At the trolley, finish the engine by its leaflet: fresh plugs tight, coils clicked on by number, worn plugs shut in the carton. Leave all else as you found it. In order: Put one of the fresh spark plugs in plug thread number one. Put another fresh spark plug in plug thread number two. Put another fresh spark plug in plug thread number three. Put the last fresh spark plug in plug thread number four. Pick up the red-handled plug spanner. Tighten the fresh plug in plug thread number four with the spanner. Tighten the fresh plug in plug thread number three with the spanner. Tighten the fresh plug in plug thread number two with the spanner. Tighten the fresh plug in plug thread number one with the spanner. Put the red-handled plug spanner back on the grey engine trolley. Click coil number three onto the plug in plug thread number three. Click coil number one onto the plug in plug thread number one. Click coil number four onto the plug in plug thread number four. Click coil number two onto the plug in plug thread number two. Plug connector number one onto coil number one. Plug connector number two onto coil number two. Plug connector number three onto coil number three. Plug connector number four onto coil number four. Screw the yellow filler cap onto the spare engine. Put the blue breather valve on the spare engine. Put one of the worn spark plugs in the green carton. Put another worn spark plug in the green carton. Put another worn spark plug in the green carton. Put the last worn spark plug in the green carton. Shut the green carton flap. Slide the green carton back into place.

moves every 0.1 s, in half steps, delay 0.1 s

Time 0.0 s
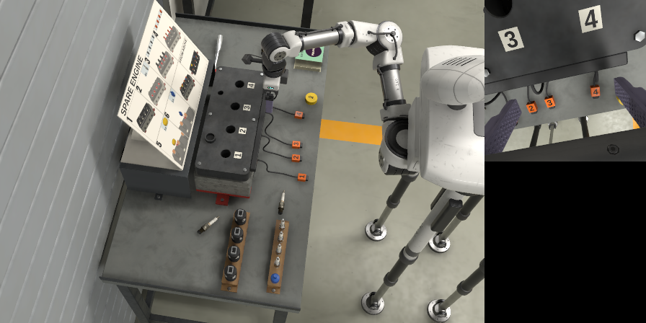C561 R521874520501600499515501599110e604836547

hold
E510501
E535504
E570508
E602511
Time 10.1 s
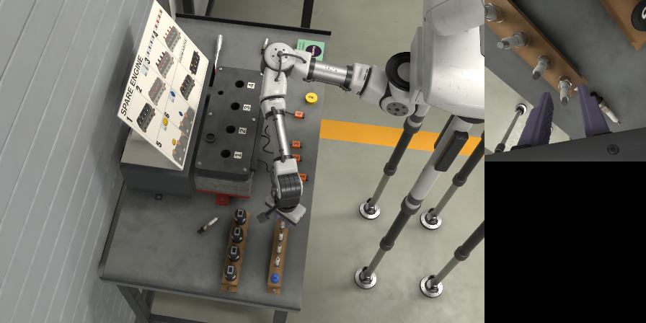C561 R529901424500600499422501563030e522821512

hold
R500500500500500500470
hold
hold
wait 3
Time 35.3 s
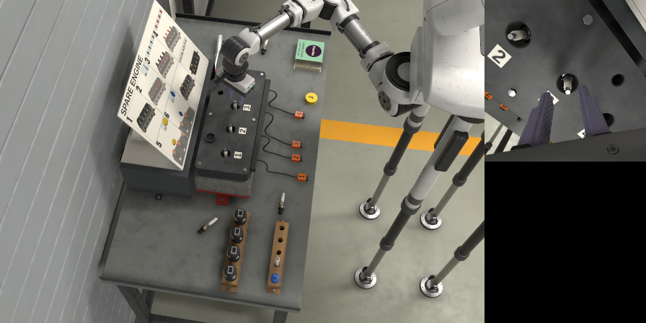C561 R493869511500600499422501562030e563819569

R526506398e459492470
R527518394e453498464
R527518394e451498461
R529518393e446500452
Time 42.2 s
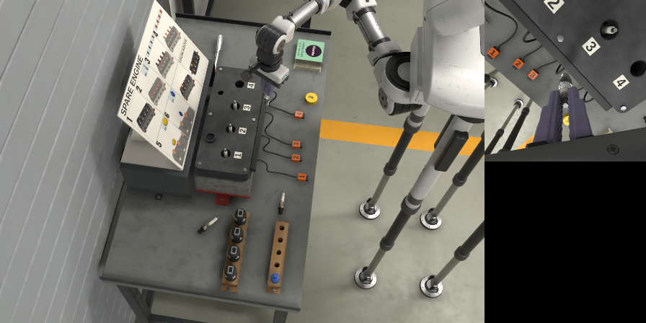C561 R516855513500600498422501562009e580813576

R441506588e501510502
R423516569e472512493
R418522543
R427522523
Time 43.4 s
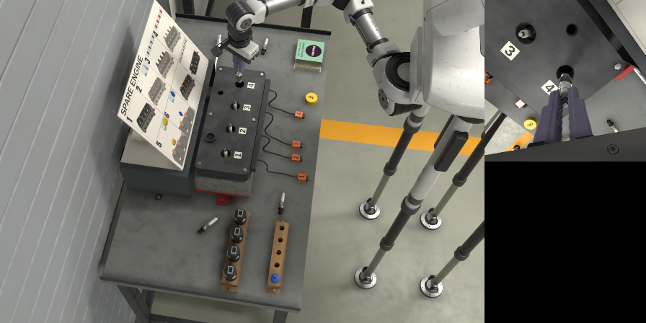C561 R495860535500600499422501563009e576815575

R500560500e505524507
R500558500
R501546502
R500538500
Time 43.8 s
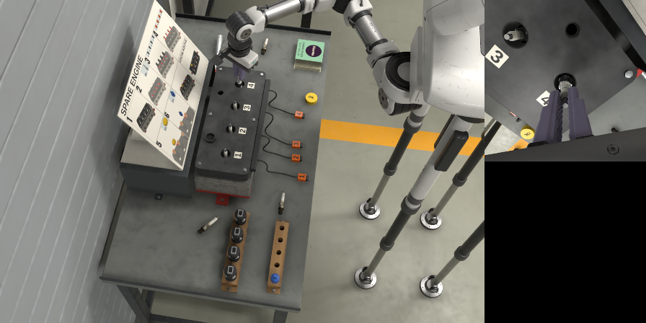C561 R495871535500600499422501563009e576820576

R498530501
R499526498
R500516500
R500506500
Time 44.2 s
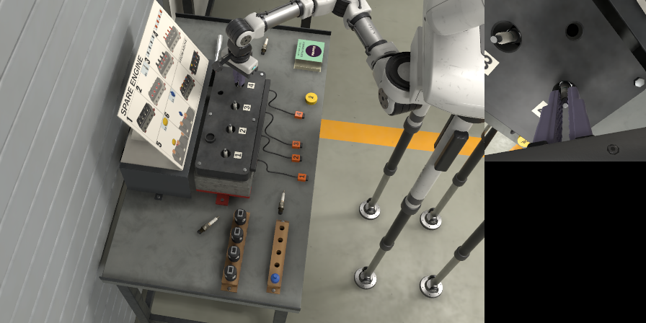C561 R495877535500600499422501563009e576824576

hold
hold
R500502500500500500521
hold
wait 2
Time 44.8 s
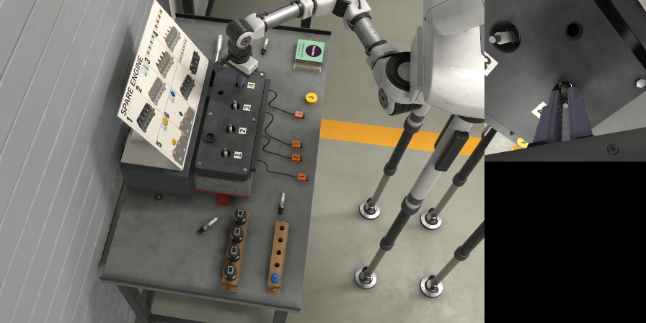C561 R495877535500600499422501563014e576825576

hold
hold
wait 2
R500468500500500500510e501476497
R499438503500504500500
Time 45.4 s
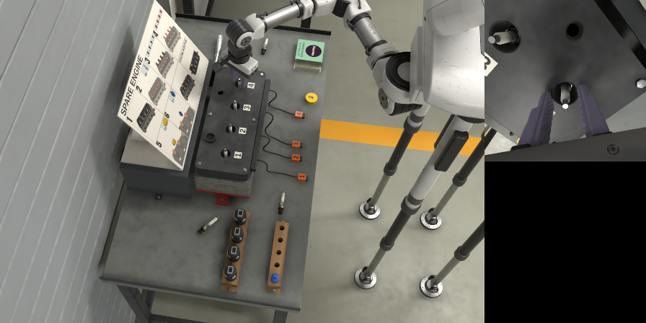C561 R495878535500600499422501563030e576825576

R495434515498520501500
R489454528494540500500
R483482540491554499500
R482504543491560499500e508502504
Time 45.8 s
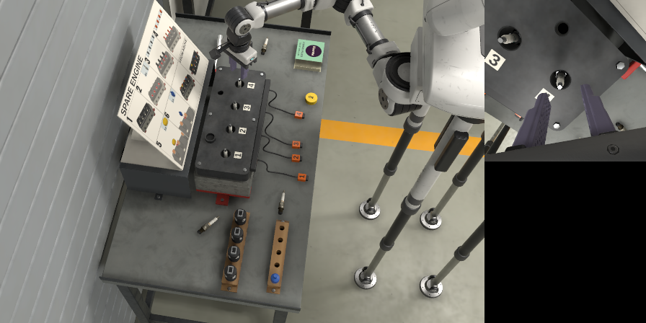C561 R494866538499600497432502573040e577819576

R482516543490562497500e508504504
R483516545490564497500e503508503
R481516546490564495500e501510502
R483518545490562495500e501510502
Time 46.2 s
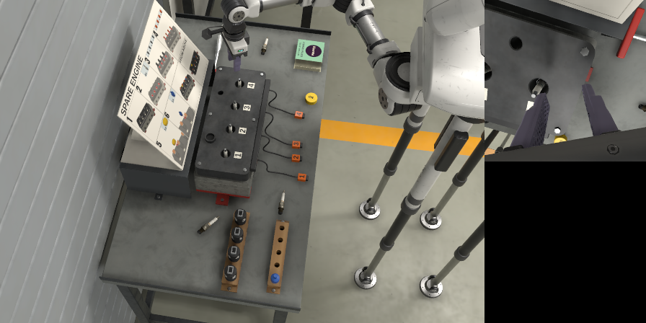C561 R490868547499600491470509595040e578820576

R483518545491562493500e496510500
R483516545491562493500e496510500
R482514543491562493500e493508498
R482516543490560491500e490508497
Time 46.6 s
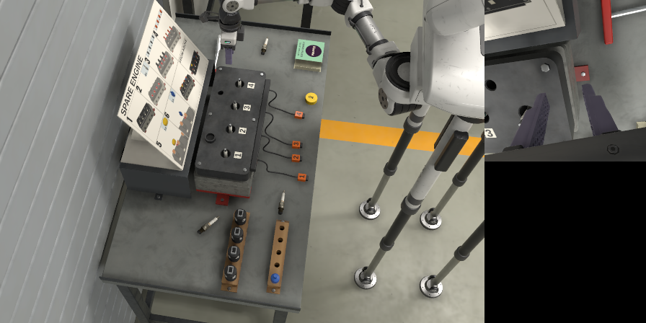C561 R487872556499599484515516598040e577822576

R482516543490560491500e486510497
R481516546489562489500e485508495
R483516545489562489500e485510495
R483516545491560486500e478508491
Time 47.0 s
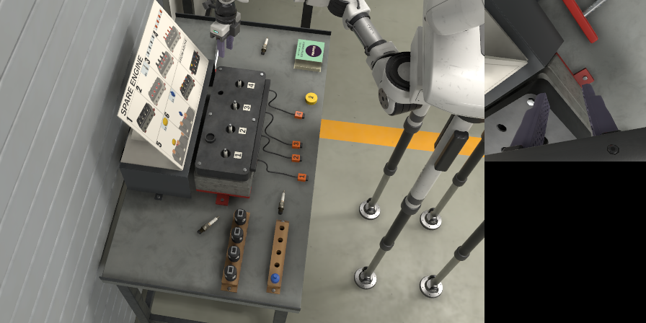C561 R483875565498598478557519580040e574824576

R482516543491560486500e475506490
R480516544491560486500
R483514545490560485500
R483516545489560483500
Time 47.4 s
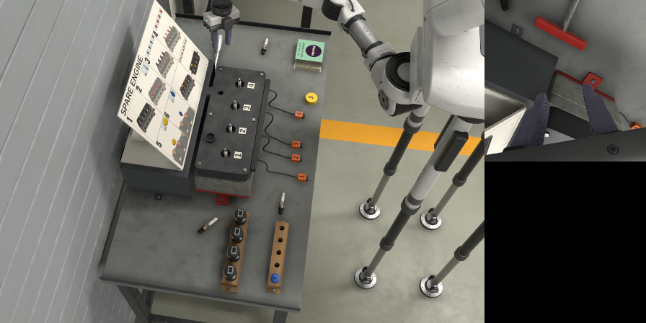C561 R479878574497596472587516547040e569826574

R482524543489560483500
R481538541489558483500
R486564537492548484500
R489588528495536487500e462538473
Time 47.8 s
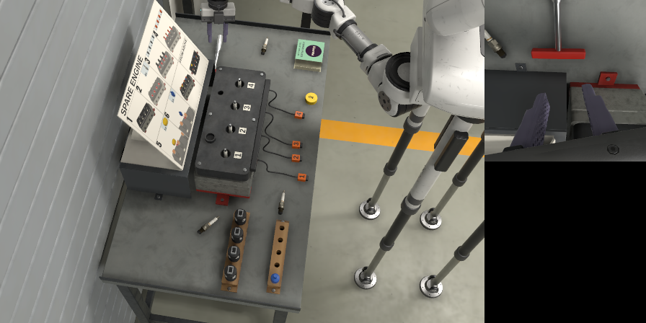C561 R475883583496594466600506506040e561830569

R493594515497520493500
R496578508499508498500
R499546503
hold
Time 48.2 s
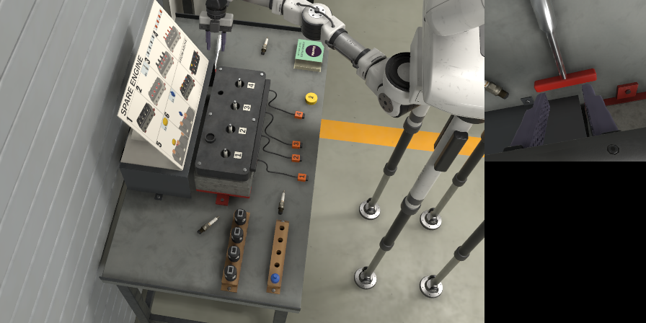C561 R474902587496593464599499488040e554839564

R500502500
hold
R501502502502500499500
R501510508513500500500
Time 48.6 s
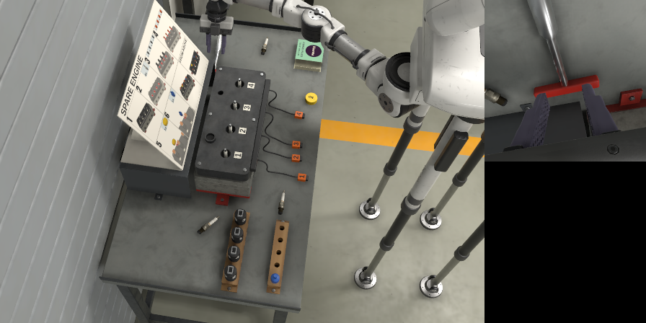C561 R474903587496593464599500488040e555839564

R499520515525500497500
R501530525537502495500
R500534528545502494500
R500538530547500495500
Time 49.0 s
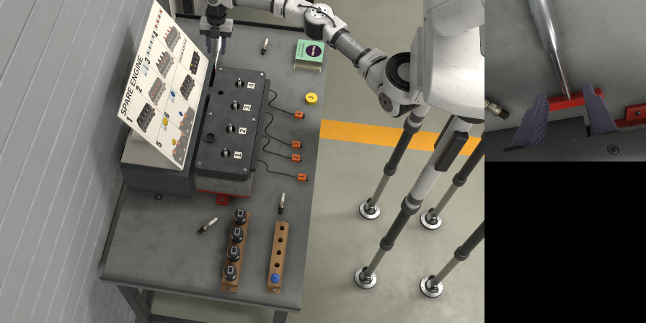C561 R474907590498598479599499488040e557838566

R500538528544500497500e504486505
R500542517529500498500
R500540506
R501528502
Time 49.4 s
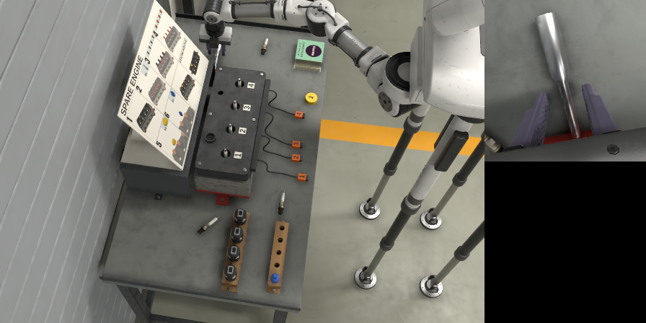C561 R474915595501600507599500487040e559837567

hold
hold
hold
R500500500500500500460
hold
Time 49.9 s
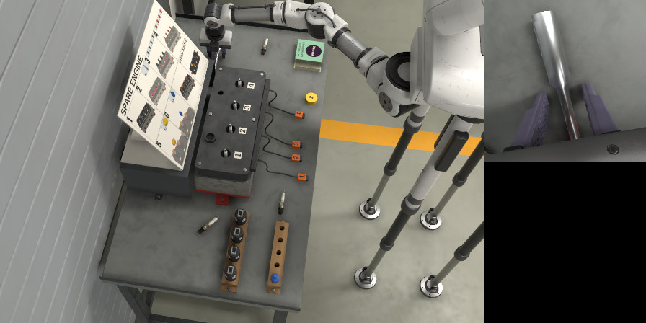C561 R474919595501600508599500487040e558839567

hold
hold
hold
hold
hold
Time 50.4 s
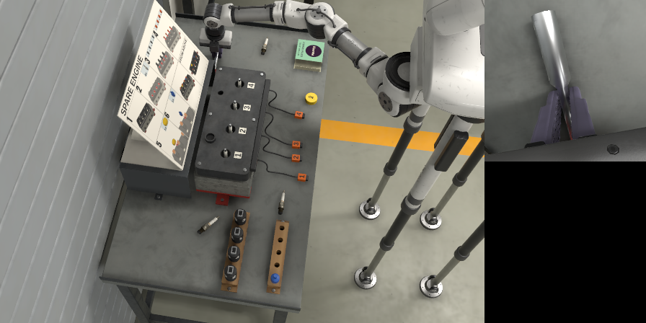C561 R474919595501600508599500487011e558839567

hold
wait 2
R504468500
R510436498
R525406497
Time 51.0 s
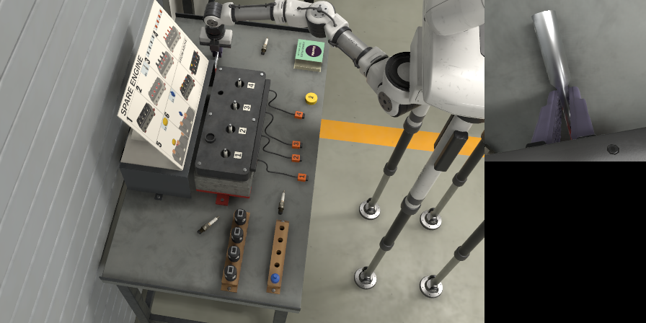C561 R474915596501600509599500488011e559838568

R538398494e551432528
R547396493e555426527
R552398489e558434523
R552398485496500500500e558440519
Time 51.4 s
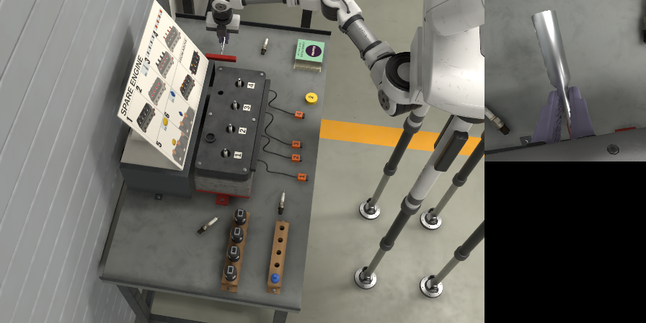C561 R482895594501600509599500488011e569825573

R549398477489500500500e556446513
R544406458473500502500e551462511
R536416437457502505500e545484513
R522436421445502506500e530512512
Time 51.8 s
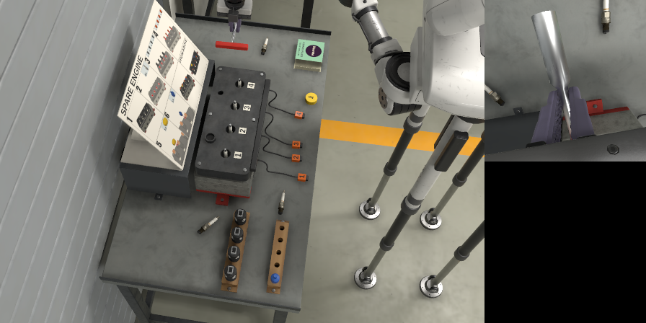C561 R492875588499600497599500488011e581814576

R510454413437500508500e516534513
R503468411434500507500e509550512
R501468412433500508500e512556510
R501466412433502510500
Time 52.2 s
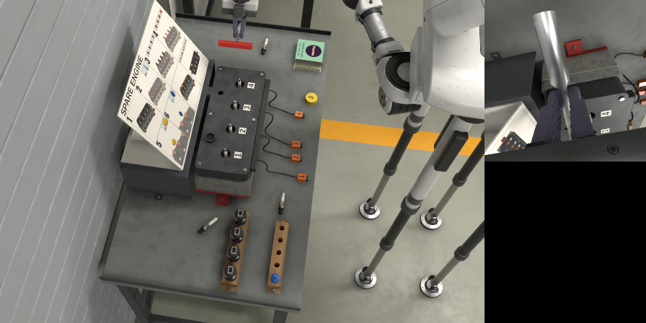C561 R494865571494590456599500487011e586819579

R502464414433502510500
R500462415433500510500
R501462416433500510500e511580502
R501462416433500510500
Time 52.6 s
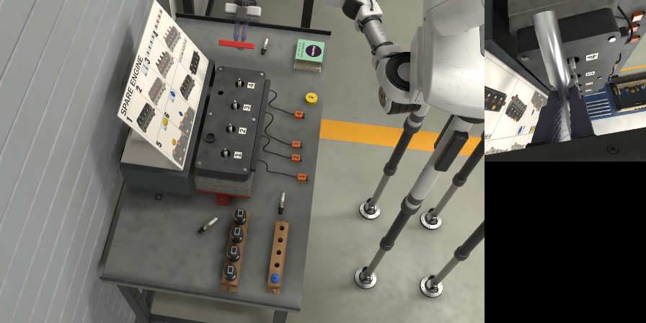C561 R494857551488556418599500486011e589837581

R502460420433502510500e506618487
R501464423435502509500e500646470
R503476433441500509500e493652453
R503508456460500506500e495612459
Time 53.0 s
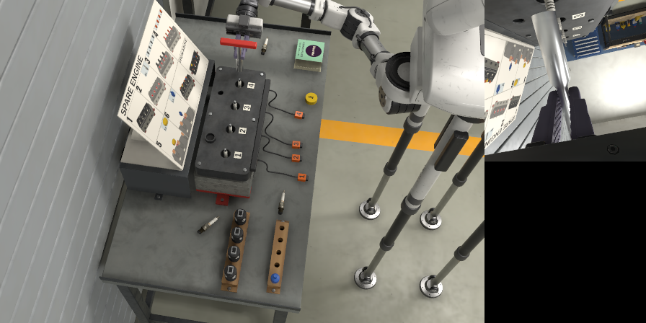C561 R495850537485519403599500484011e590856578

R502538482482500503500e501564474
R501534497
R500514500
R500500500500500500500
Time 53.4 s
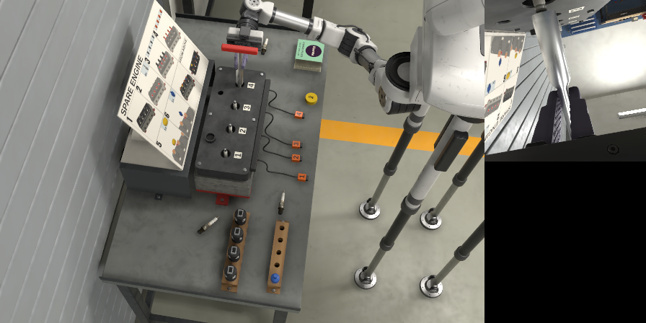C561 R495855533485506401599500485011e590872572

hold
R500502500
R500516500
R500532500
R500536500
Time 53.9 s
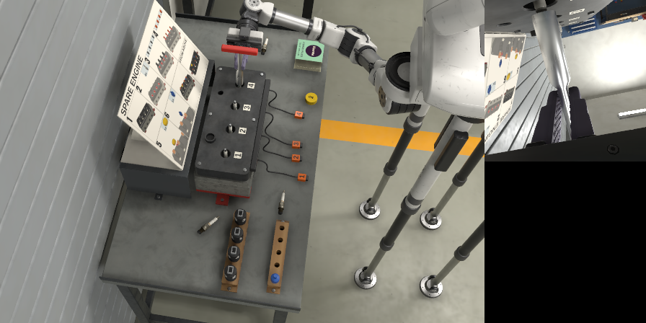C561 R495856533485506401599500485011e590872572

R500532500
R502524499
R502518499
R502512499
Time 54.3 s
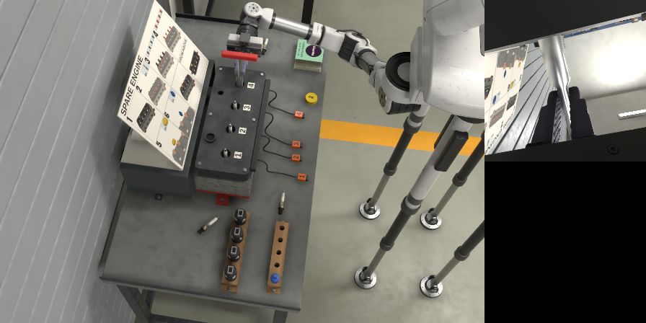C561 R495863533484506401599500484011e591876570

hold
hold
hold
R500502500500500500529
R500506500
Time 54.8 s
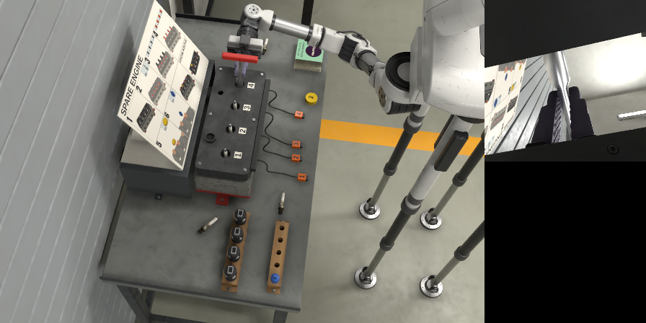C561 R495865533484506401599501484011e591876570

R500506500
hold
hold
hold
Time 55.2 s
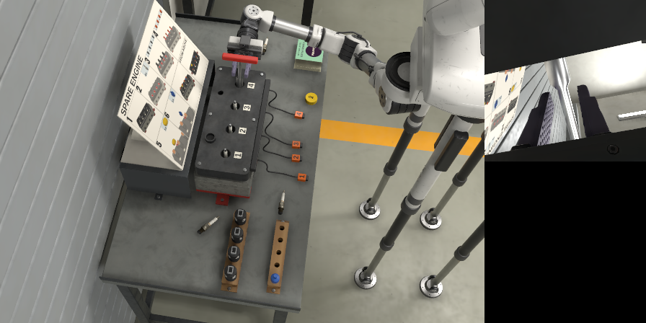C561 R495865533484506401599501484037e591877570

hold
hold
hold
R504488528500500500540
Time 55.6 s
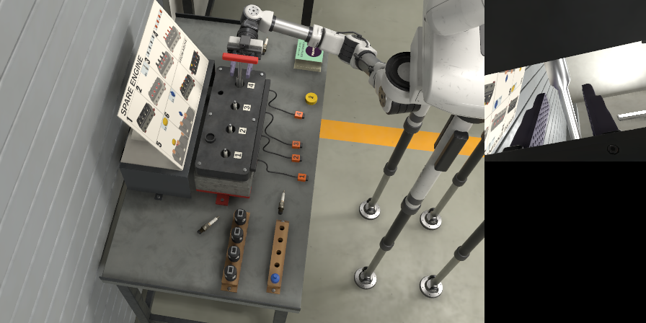C561 R495865533484506401599500484040e591877570

R509472554500500500540
R508436550500500500540e496454523
R505406526502500499540e495444526
R503390507507500497540e491434527
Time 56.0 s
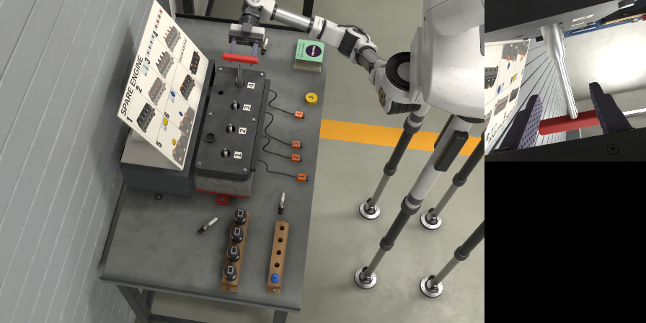C561 R496857542484506401599500484063e590872572

R500396500516498496540e488424526
R498426494535498496500e484408527
R499460492553496493500e488396524
R501488491561494492500e485392518
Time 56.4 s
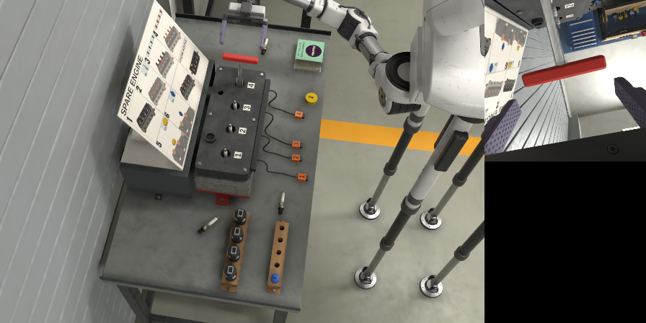C561 R496839542486524404599500486110e588856578

R502500495563490492500e484402508
R502506495564486493500
R501506497563480496500
R501504497559476499500e470414488
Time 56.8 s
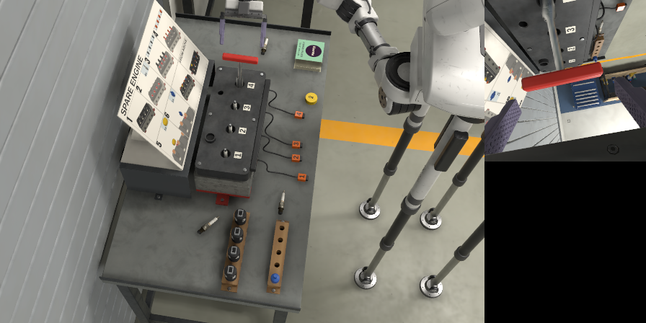C561 R497839540495564424600500494110e584836580

R501502497558470502500
R501498497555466505500e482400479
R500498496550460507500e490388474
R501496497545456511500
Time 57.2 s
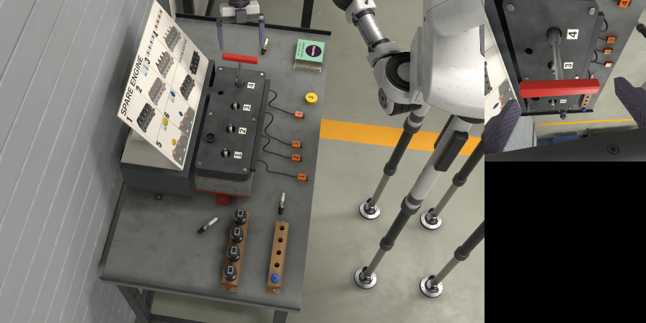C561 R497839540507589455599500517110e578818576

R499494496539450513500e485446478
R496494495533446513500
R496494495528444513500
R498494494523442515500
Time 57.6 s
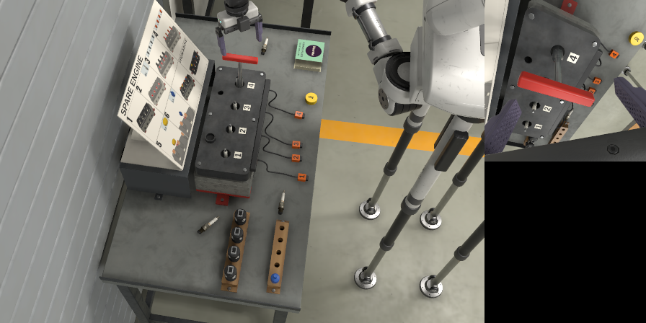C561 R497838539509598484586500551110e576804572

R497492493516440513500e497496497
R497492491511438511500e499498498
R496494489508438510500e497502499
R496494489505436509500e496508501
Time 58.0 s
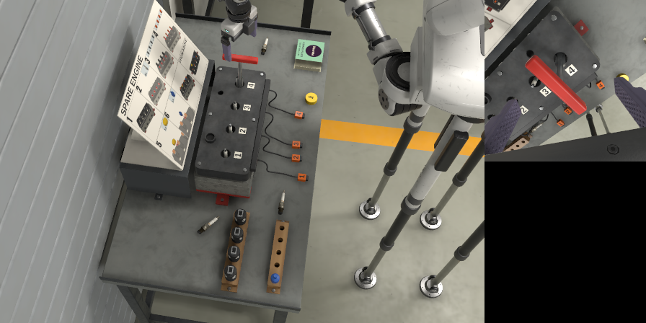C561 R496837538504600497556500583110e575803571

R497500491502438506500e494510502
R497528493501450502500e506504504
R498558494501466502500e509508507
R499574498500482500500e509524512
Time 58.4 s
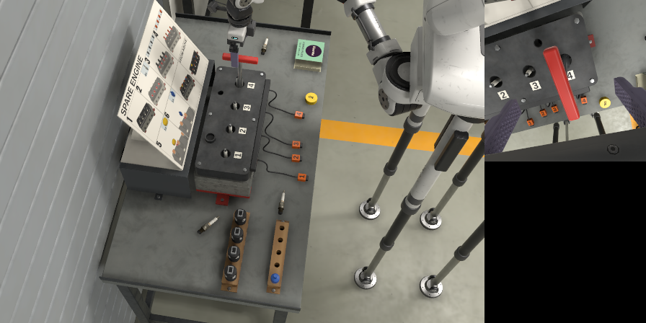C561 R495840536500600499520501598110e575804571

R500572500500494500500e504530511
R500548500
hold
hold
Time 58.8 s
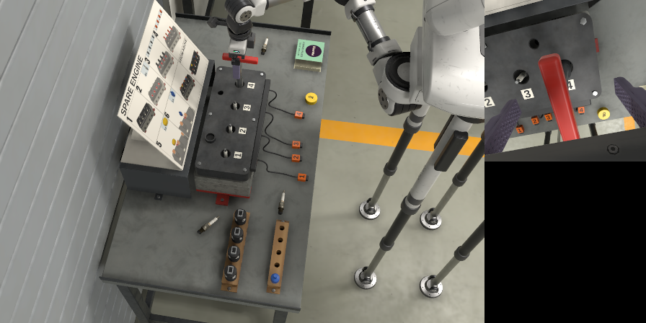C561 R495852535500600500515500599110e576809573

hold
R478500521
R458500543
R460502564
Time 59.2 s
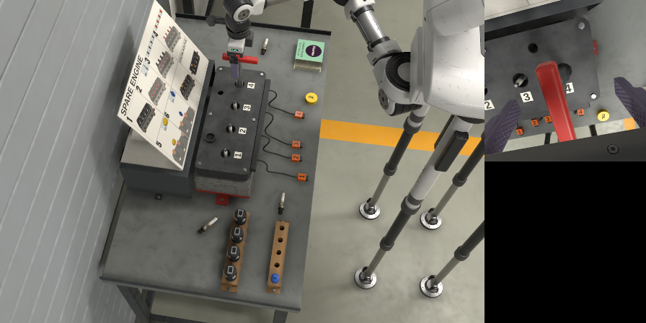C561 R491852539500600499515501599110e574810573

R475500576e501504502
R504498586e526502512
R529498583e546502519
R560502559e567504526
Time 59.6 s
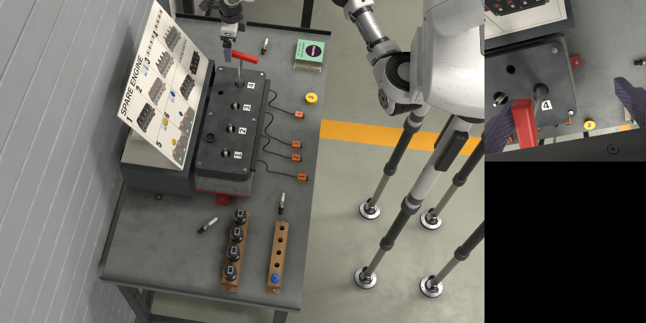C561 R490852554500600499515501599110e575810573

R581502523e583502527
R581500476e572500520
R561500441e542498510
R519500418e497492497
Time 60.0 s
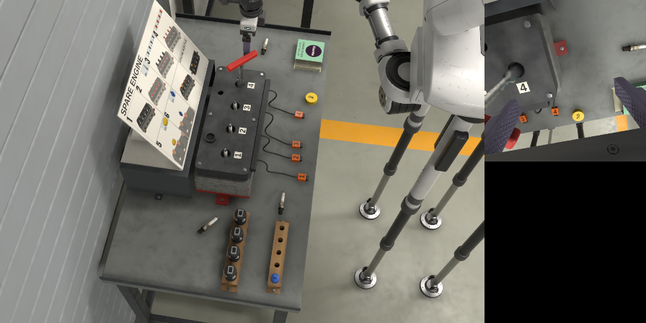C561 R505852555499600500515500599110e589811578

R479502416e456490486
R441500439e428492478
R420500474e422496474
R420500521e436502477
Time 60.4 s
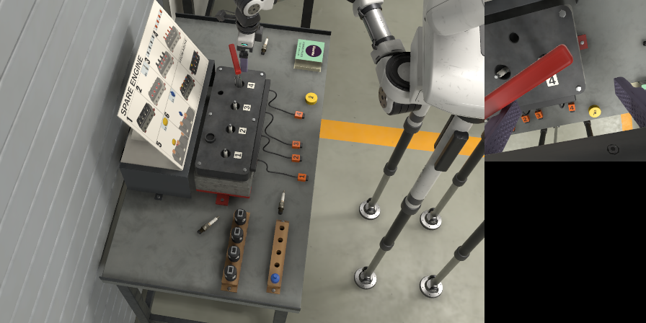C561 R499852542500600500515500599110e583809576

R438502557e463506486
R477500581e501508502
R518500583e536506516
R559500561501502502500e567502526
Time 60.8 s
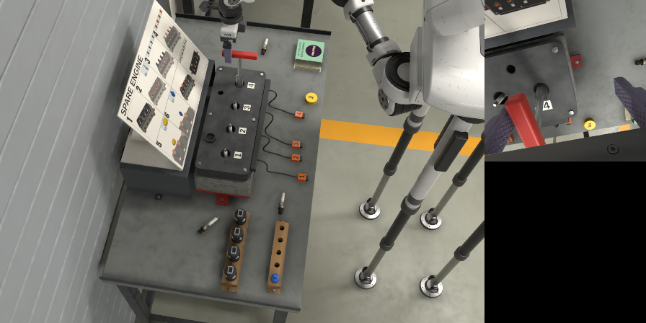C561 R490852553501600499515501599110e575810573

R581500528
R580500481
R562500443
R523502419e501488497
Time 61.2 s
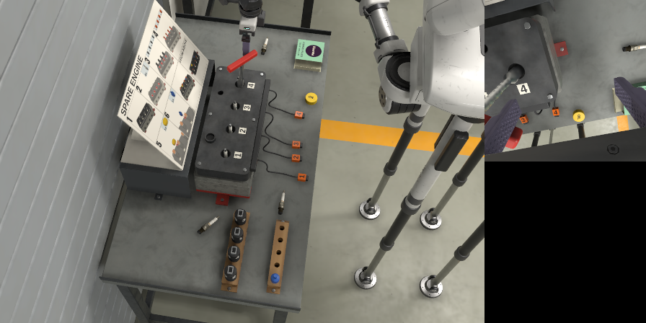C561 R504852556499600500516501599110e589811578

R482502417
R443500438
R419500472
R420500519
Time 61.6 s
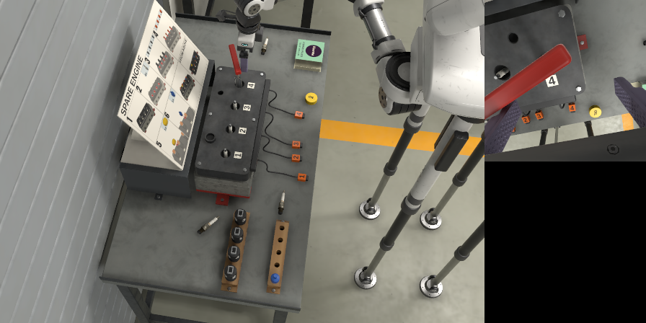C561 R499852542500600500516500599110e584809576

R437502555e460504485
R476500579e500502500
R516500584e535502515
R558500564e563504526
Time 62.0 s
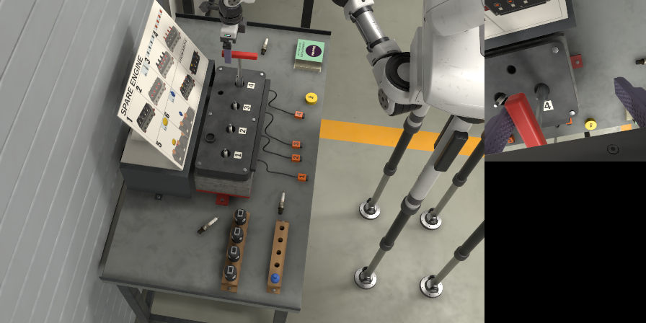C561 R490852553500600499516501599110e575810573

R580500530e581502528
R581500483e572500520
R565500444e547496510
R526502420e501490497
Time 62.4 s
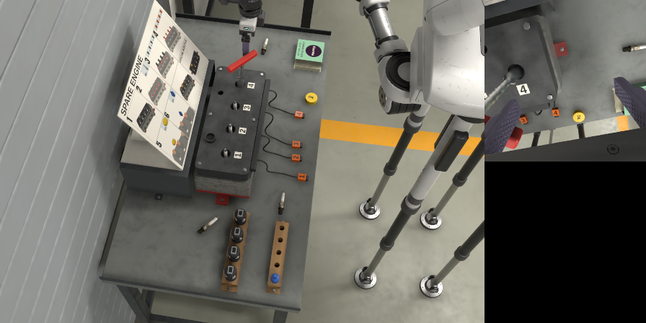C561 R504852556499600499516501599110e589811578

R484500416
R443500438
R420500470
R418502515e433500476
